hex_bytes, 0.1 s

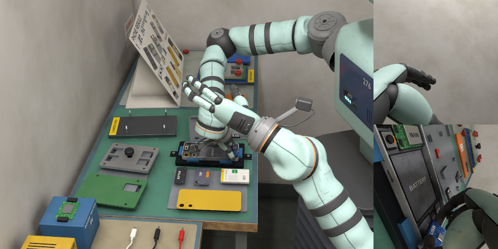R 102 851 1183, 43 90 -3, 1 3 100, 14, tips 14 21 90, 14 57 92, 5 38 54. L 29 420 799, -37 -17 91, 83 39 41, 81, tips 13 10 103, 18 -89 104, 3 -89 105. Base. Camera 872, -2 53 85, 100 4 0

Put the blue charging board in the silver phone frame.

80F7F77F181A8A182EFFF800800800800800800800800800800800800800800800000800800800800800800800800800800800800
